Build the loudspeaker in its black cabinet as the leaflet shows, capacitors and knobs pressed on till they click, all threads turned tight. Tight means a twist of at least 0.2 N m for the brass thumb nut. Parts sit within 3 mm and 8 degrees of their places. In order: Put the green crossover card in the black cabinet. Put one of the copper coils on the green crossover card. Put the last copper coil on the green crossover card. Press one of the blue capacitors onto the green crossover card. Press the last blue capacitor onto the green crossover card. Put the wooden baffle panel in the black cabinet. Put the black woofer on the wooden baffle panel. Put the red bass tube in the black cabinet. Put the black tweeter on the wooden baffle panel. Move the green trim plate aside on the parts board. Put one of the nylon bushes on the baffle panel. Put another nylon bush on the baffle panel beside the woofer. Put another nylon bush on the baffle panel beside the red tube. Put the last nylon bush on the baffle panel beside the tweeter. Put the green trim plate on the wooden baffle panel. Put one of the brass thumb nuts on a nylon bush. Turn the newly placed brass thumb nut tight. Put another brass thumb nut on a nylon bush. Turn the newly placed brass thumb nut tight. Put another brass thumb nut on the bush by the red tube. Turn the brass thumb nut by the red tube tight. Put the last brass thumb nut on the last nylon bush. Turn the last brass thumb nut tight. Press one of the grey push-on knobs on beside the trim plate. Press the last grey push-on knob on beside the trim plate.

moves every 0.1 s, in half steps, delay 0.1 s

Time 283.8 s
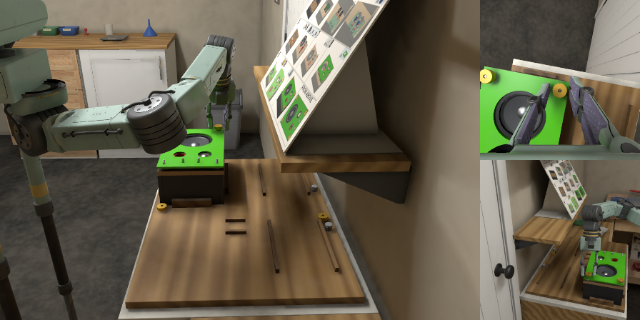C526 R480608534493596528596499529035e458569433

R500506500467418477500
R500504500477410477496
R500502500489400486500
R502502500498390496500e504508508
R502502500500384500500e500498502
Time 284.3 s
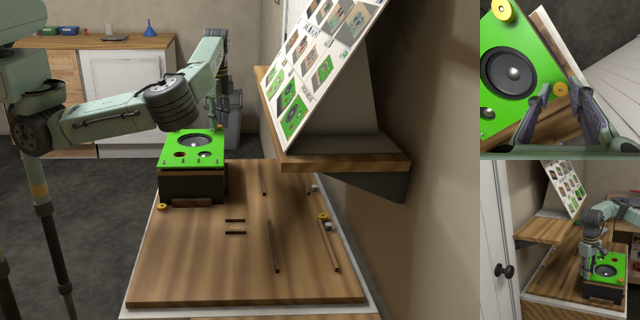C526 R480608534500600501544500590032e462565447

R500500500500410498469
hold
R500500500500520500500
R500500500500574502500
R500500500500606500500
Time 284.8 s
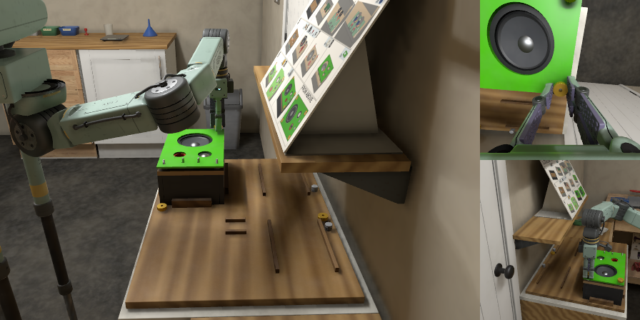C526 R480609534500600500493500600024e462565447

R500500500500618500500
R500500500500616500500
R502500500500614500500
R502500500500616500500e494486500
R502500498500618500500e496492500
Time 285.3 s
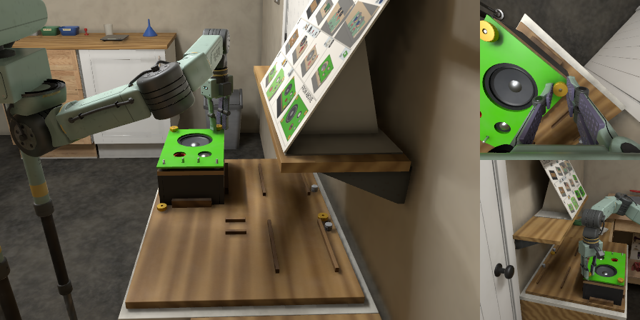C526 R480609534500600501580500559024e459557446

R502500498500618502500e500500502
R502500498498618502500e500500502
R502500498498616500500e500498502
R502500498498614500500e502502500
R502500498500614500500
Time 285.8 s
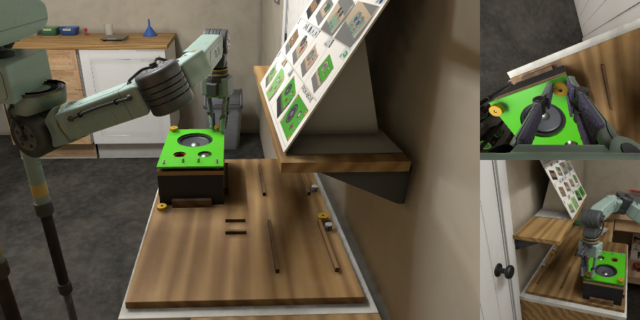C526 R480609534500600501586500449024e459556447

R502500498498618500500e502504500
R500500498498618500500
R500500498500616502500e502506500
R500500498500614500500e500502500
R500500498498618502500e504510500
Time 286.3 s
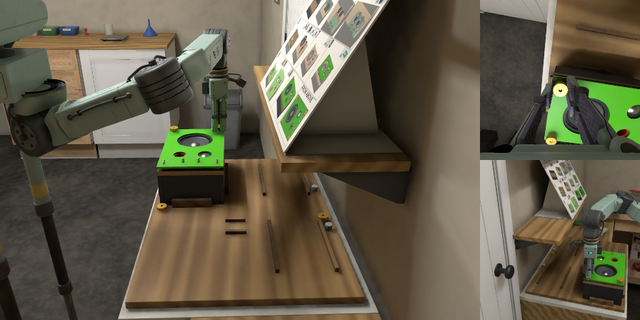C526 R480609534500600501509501400024e459556446

R500500498498616502500e502504500
R500500498498618500500
R500500498498616500500e498496500
R500500498500618502500e500500500
R500500498500592502500
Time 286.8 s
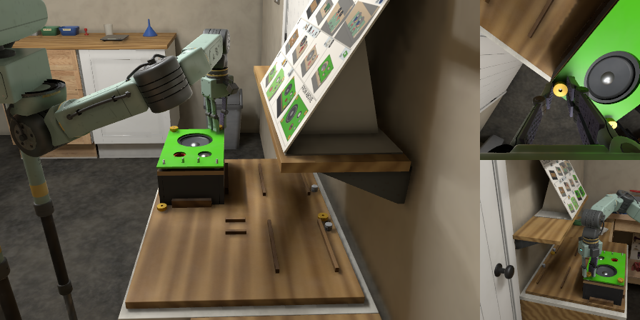C526 R481609534500600500418501443024e458555447

R498500498500544500500
hold
hold
R500500500498500500500
hold
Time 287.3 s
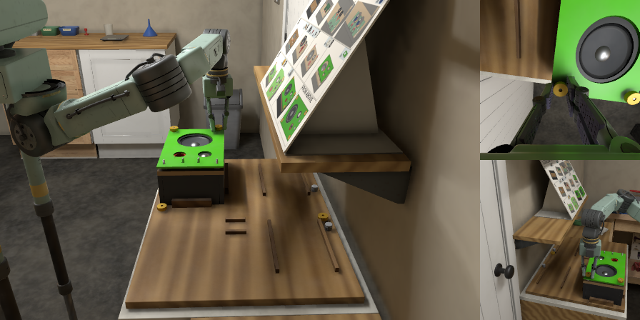C526 R481609534500600501402500482024e458554446

hold
R500500498500494500510
R500500498500482500508
R498500500500446500500
R498500502500408500500
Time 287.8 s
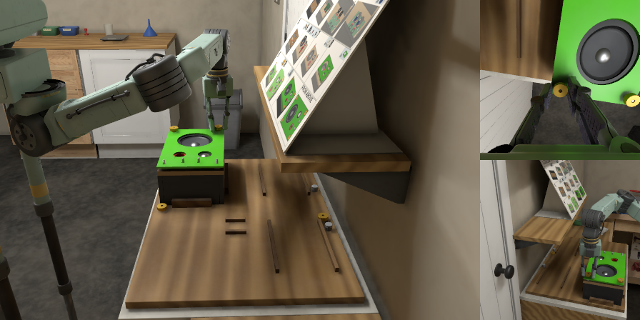C526 R481609534500600500403500478031e458554446

R500500502500388500500e516540503
R500500500500382500500
R500500500500382500500
R500500500500382500500
R500502500500384500500
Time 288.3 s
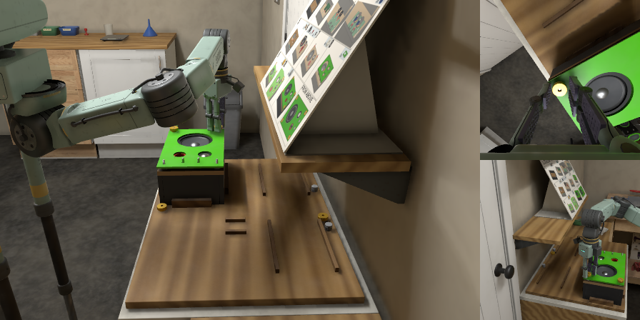C526 R480609534500600500462500407032e461563447

R500502500500386500500e502506500
R500500500500386498500
R500498500500384498500e500500500
R500500500500382500500e498494498
R500500500500384500500
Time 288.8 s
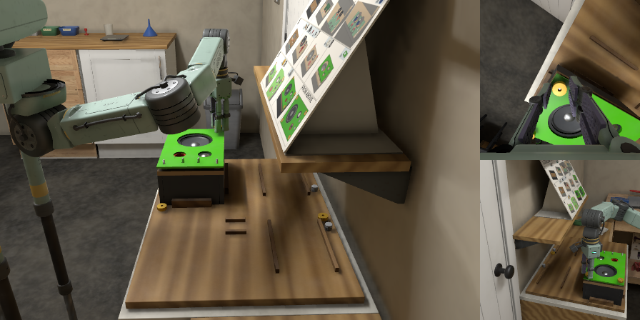C526 R480609534500600500562500422032e462566447

R500500500500382500500e498496498
R500502500500384500500e498496498
R500500500500384500500
R500500500500384500500e500500500
R500500500500384500500e498496498
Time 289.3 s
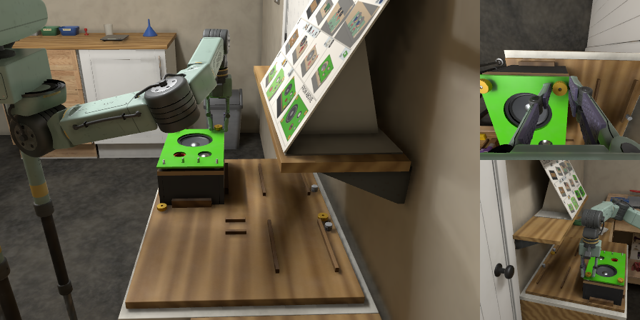C526 R480609534500600500596500526032e462566447

R500498498500384500500
R500500500500382500500e500500498
R500502500500382500500e498494498
R500500500500384500500e498494498
R500500500500392500468e498494498
